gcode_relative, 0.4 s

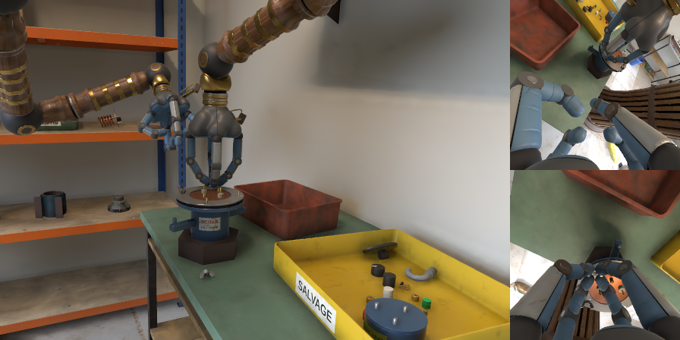R 492 70 158, -1 0 -100, -41 -91 0, 11, tips 0 -15 178, 15 0 177, -1 15 177, -15 0 177. L 499 291 219, -11 -76 -65, -10 -64 76, 14, tips 0 0 178, 34 0 132, 0 -34 132, -34 0 132. Base. Camera 16 -762 401, 57 79 -22, 82 -58 4

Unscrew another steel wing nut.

T1 G91 G1 X-0.1 Y-0.3 Z17.3 A0.3 B0.0 C-10.5 S22.5
T1 M100 (thumb) 0.0 -7.1 0.7
T1 M100 (index) 7.1 -0.2 0.9
T1 M100 (middle) -0.2 6.4 0.8
T1 M100 (ring) -6.8 0.0 1.0
T2 G91 G1 X0.0 Y0.0 Z0.0 A0.0 B0.0 C0.0 S14.0
